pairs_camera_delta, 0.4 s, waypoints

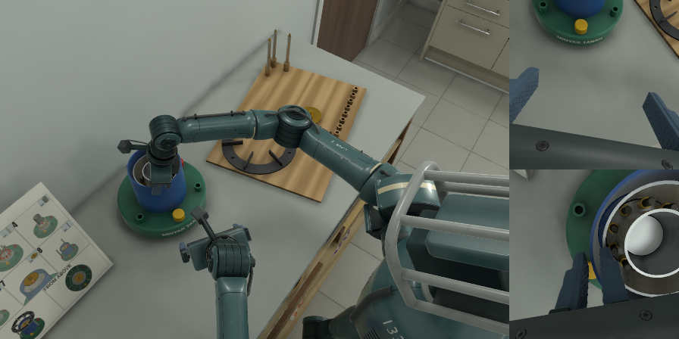R -249 45 1133, -26 60 75, -16 -80 58, 14. L -95 148 962, -25 -5 97, 93 -30 23, 110. Base. Camera 1127, 2 -59 -81

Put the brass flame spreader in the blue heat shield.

R: position x=+16 y=-31 z=-19 rotation rx=+0.2 ry=+0.0 rz=-0.1 grip=+16 | L: position x=+0 y=+0 z=+0 rotation rx=-0.2 ry=+0.0 rz=-0.7 | base forward=+0 left=+0 turn_left=+0.0
